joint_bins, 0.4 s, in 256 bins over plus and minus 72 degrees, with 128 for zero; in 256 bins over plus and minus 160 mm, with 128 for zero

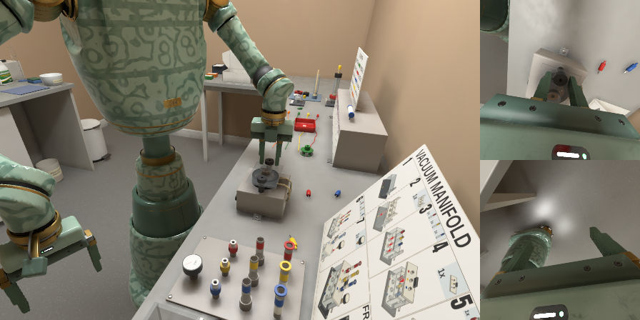R joints 26 58 -51 89 82 -81 48, 375 -407 837, 0 0 -100, 0 -100 0, 110. L joints 36 22 -49 96 84 -127 -141, 422 134 917, 0 0 -100, 82 57 0, 33. Torso joints 445. Base. Camera 831 -399 1282, -62 62 -48, 70 71 2

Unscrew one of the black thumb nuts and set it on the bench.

128 128 128 128 128 128 128 255 126 127 131 128 127 125 174 41 128 128 128 128
